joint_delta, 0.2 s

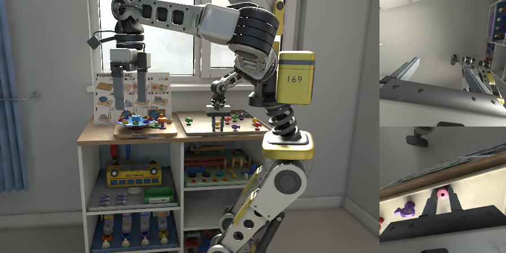R joints 72 92 -107 127 -112 62 -70, 259 -372 780, 0 0 -100, 94 35 0, 27. L joints 30 106 -16 108 108 -100 13, 309 466 1061, 0 0 -100, 0 -100 0, 110. Torso joints 386. Base. Camera -37 1191 1197, 26 -93 -24, -96 -27 1

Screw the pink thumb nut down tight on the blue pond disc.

R511517519517519525490494 L500500499500500500500500
